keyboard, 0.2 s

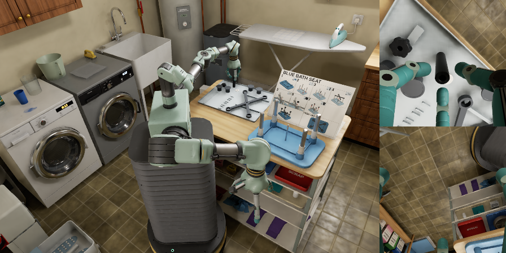R 151 840 600, 0 100 0, 1 0 100, 142, tips 0 -82 147, 71 41 147, -71 41 147. L 237 1021 1803, 4 100 6, 83 -7 56, 37, tips 0 27 147, 23 -13 146, -23 -13 147. Base. Camera 1952, -6 63 78, 100 9 0

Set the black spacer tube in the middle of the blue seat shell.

L> f6
